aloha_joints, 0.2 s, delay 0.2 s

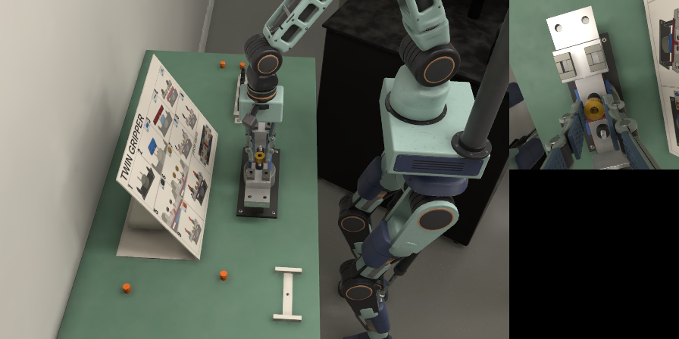R joints -17 19 4 121 -2 40 -68, 404 144 134, 0 1 -100, 100 1 0, 24. Torso joints 418. Base. Camera 360 1154 1144, 4 -69 -73, -100 -7 1
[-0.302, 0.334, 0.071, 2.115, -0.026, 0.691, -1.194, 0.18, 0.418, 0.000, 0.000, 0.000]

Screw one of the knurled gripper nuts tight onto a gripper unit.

[-0.302, 0.350, 0.071, 2.121, -0.029, 0.669, -1.192, 0.11, 0.418, 0.000, 0.000, 0.000]
